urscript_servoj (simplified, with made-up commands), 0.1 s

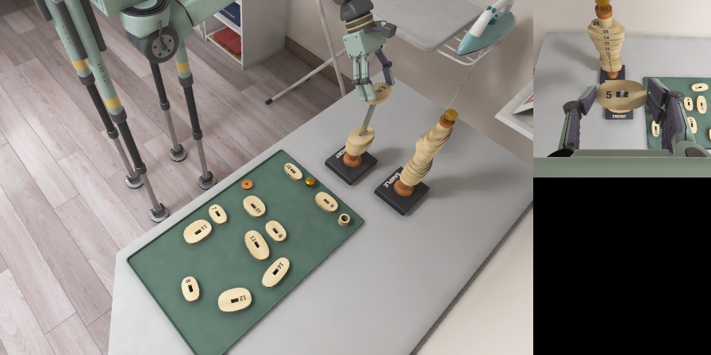R joints -89 104 73 95 80 65 -12, 771 308 321, 65 -3 -76, 0 -100 4, 79. Torso joints 606. Base. Camera 1085 -377 937, -40 40 -83, 67 74 4
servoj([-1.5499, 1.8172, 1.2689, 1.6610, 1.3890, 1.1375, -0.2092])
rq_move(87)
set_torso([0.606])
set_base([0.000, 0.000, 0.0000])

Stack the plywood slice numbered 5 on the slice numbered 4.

servoj([-1.5605, 1.7801, 1.3082, 1.6995, 1.4281, 1.0974, -0.2212])
rq_move(104)
set_base([0.000, 0.000, -0.0002])
